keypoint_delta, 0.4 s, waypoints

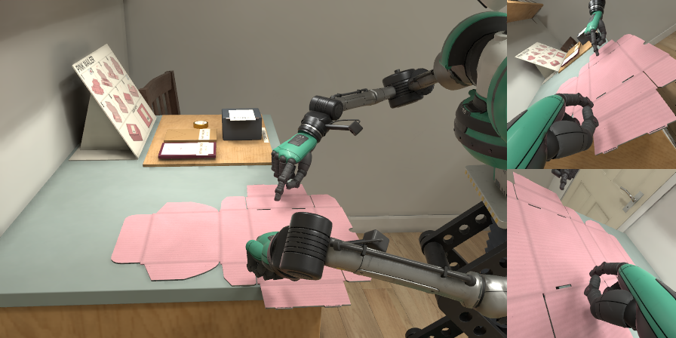R 87 474 1068, -15 98 -12, -67 -20 -72, 0, tips 33 78 95, 29 109 122, 5 40 64, -10 37 59, -22 37 54. L 45 458 665, -6 97 25, 20 26 -94, 0, tips 32 -78 94, 29 -109 122, 5 -40 64, -10 -38 59, -22 -37 55. Base. Camera 1347, 0 36 93, 100 -1 0

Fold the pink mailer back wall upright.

R581511363461493492456487501t500500500i500500499m500500500r500500500l501500500 L481483442495481558498472554t500501500i500500500m500500500r500501500l500500500 B500500500
